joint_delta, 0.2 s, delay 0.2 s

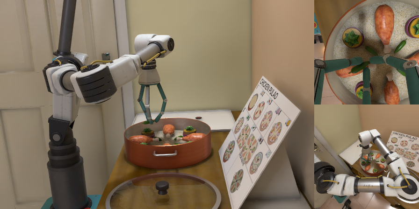R joints 111 61 -82 123 -79 101 -77, 435 -198 118, 0 0 -100, 77 -64 0, 16, tips 0 -15 199, 13 6 199, -12 7 199. Torso joints 173. Base. Camera 563 -1601 549, -7 96 -25, 100 6 -7

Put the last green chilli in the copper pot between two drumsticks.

R478573497459465500148498t500501500i499500500m502499500 B500500500
